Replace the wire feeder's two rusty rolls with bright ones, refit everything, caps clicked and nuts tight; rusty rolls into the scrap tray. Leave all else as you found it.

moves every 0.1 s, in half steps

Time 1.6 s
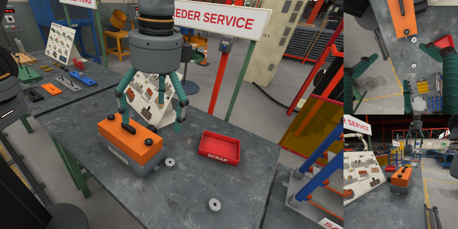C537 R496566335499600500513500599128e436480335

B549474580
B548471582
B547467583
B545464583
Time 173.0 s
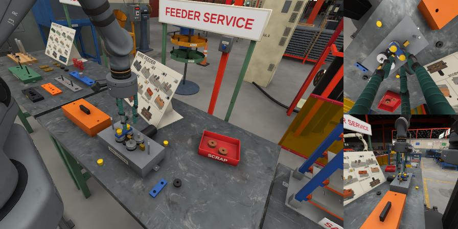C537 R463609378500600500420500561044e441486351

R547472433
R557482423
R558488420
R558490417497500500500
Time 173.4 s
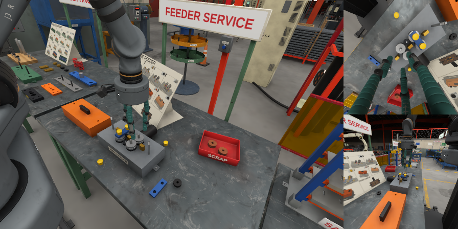C537 R476603360500600501421499561050e448481341

R558502420
R554522422
R551542427e562524476
R548556434e566534478
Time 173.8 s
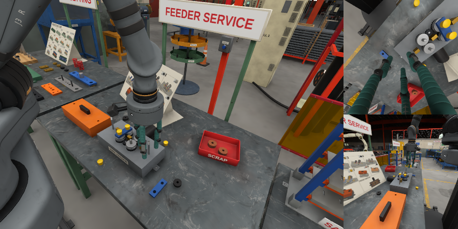C537 R487610343499600501420499561050e460482333

R545564439
R543570441
R541570445
R534566452
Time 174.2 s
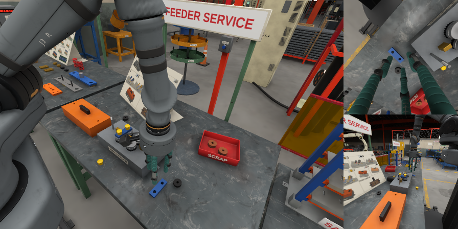C537 R496625331499600500420499561050e477493328

R524558465
R512548483
R505532494
R502514499
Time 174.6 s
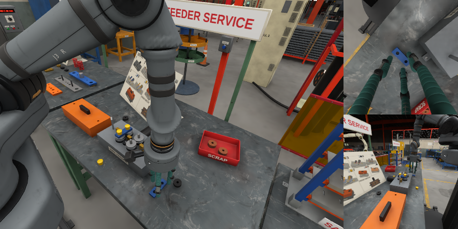C537 R499634327499600500420499561050e486502325

hold
hold
R500510500
R500522500500498500500
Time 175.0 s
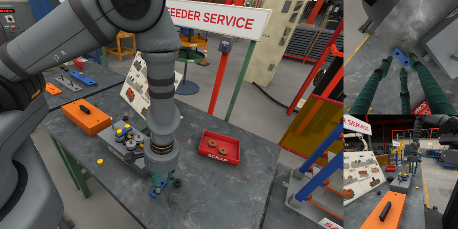C537 R499636327500600500420500561050e486503325

R500524500
R500518500
R500510500
hold
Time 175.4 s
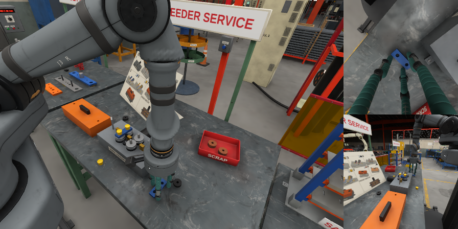C537 R499639327500600500420500560050e488507325

hold
R500500500500500500474
hold
hold
hold
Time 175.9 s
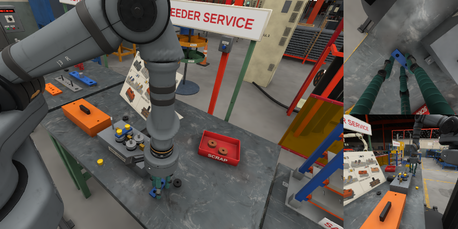C537 R499639327500600500420500560037e488507325

hold
hold
hold
hold
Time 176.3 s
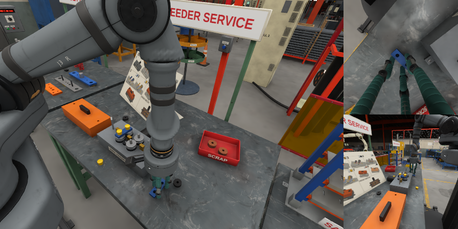C537 R499639327500600500420500560035e488507325

hold
hold
R498480501
R496460505
